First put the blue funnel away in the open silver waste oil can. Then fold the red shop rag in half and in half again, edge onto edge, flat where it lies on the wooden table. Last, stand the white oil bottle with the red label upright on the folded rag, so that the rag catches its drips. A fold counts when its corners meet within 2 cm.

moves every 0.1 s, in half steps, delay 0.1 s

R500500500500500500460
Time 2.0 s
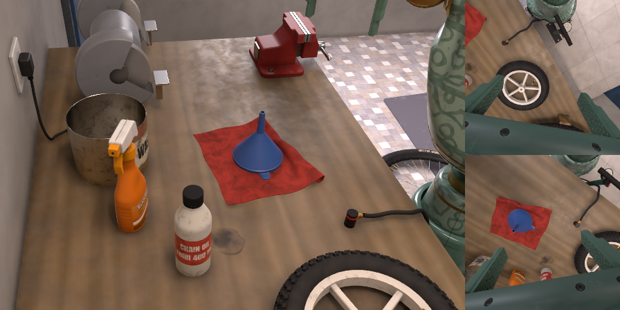C540 R553595453500600499584500446110e554536525 L608577388501600500584499446110e678536376

R491516505496498503460
R476542513490492506460
R464562520482488509480 L501498503
R457572521480488510500
R457574520480488510500e480608557
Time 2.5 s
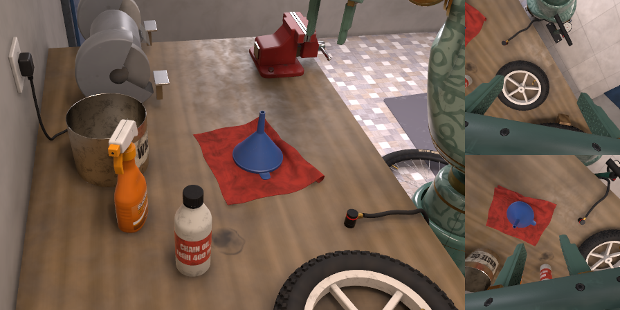C540 R546607456495599488588499452050e547554535 L608577388501600500584499446110e678536376

R461574517481486511500e513560557
R463572518481486511500e537516553
R458574522480486510500
R455578525477486511500
R452580526475486510500
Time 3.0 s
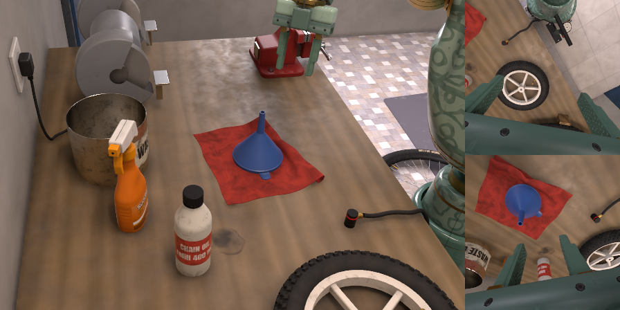C540 R534629461488594467594499465050e554564549 L608577388501600500584500446110e678536376

R455576525478488509500 L500500500
R461566521480490508500
R470550517484492506500
R483526512
hold
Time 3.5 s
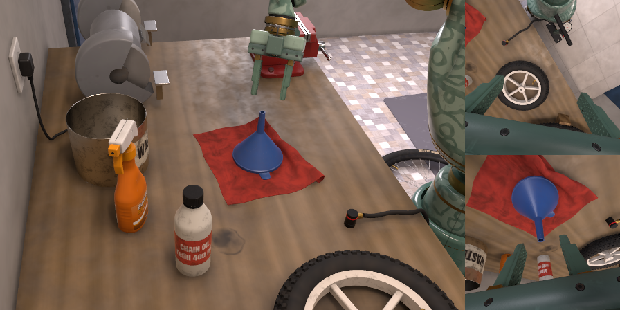C540 R525645466487587452596500473050e558568554 L608577388501600500584499446110e678536376

hold
hold
R500500500
hold
R499510493
R496526485500498500500
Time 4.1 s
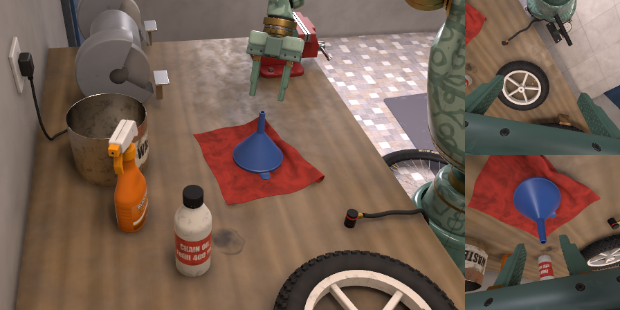C540 R525645466486587452596500473050e557569553 L608577388501600500584499446110e678536376

R492536479
R491538478
R492536479e472528480
R494534480
R498522486
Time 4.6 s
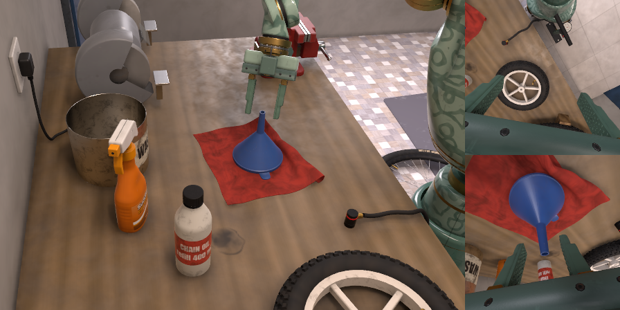C540 R522655460487587452597500474050e549575548 L608577388501600500584499446110e678536376

R500508496
hold
hold
hold
R500500500500500500496
